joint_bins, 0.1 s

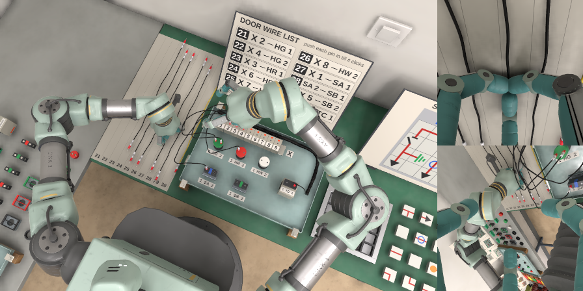R joints 95 23 -68 94 -104 98 13, 490 33 345, -1 55 -84, -85 -44 -28, 77, tips 0 -47 147, 40 23 147, -40 23 146. L joints 69 44 -88 104 -138 98 -29, 467 220 1, 0 0 -100, 48 -87 0, 3, tips 0 5 134, 6 -5 134, -12 -8 132. Torso joints 386. Base. Camera 191 -98 1196, 24 11 -96, 41 -91 0

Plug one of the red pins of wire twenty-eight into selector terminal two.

128 128 128 128 128 128 128 139 128 128 128 128 128 128 128 128 128 130 128 128 130 129 130 128 0 128 127 127 127 128 127 129 128 128 128 128 128 128
